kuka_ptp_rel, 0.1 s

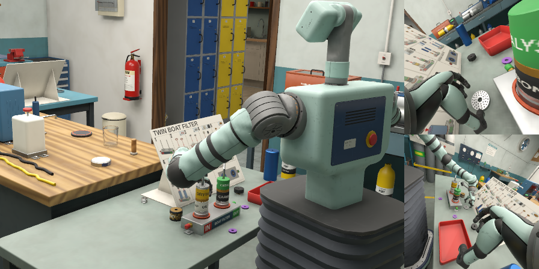R joints 26 68 -18 104 138 -93 3, 380 -272 229, -37 21 -91, 50 87 0, 36, tips 13 6 94, 13 73 95, 5 37 62. L joints 41 31 -48 74 97 -64 -11, 468 72 27, -23 -12 -96, -48 88 0, 35, tips 13 -6 94, 13 -73 95, 5 -36 62. Torso joints 325. Base. Camera -837 1137 722, 76 -60 -26, -61 -79 4

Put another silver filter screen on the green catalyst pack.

R: GRIP(36.3)
L: PTP_REL {A1 -0.31, A2 -0.83, A3 -0.09, A4 -1.18, A5 -0.40, A6 0.64, A7 -1.04}
L: GRIP(35.9)
